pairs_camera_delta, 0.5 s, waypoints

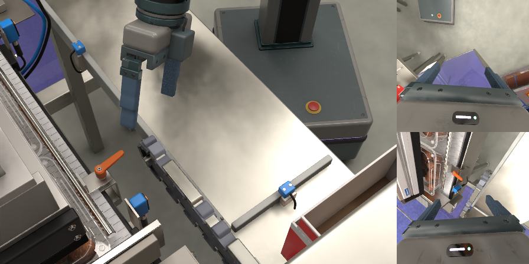R -67 -42 764, -15 86 49, 39 -40 83, 110. L 695 -360 761, 1 52 85, 100 -7 3, 110. Camera 1651, -1 -52 -85

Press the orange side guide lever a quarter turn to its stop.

R: position x=+3 y=-4 z=-3 rotation rx=+0.0 ry=+0.2 rz=+0.0 | L: position x=+0 y=+1 z=+0 rotation rx=-0.1 ry=+0.1 rz=+0.0
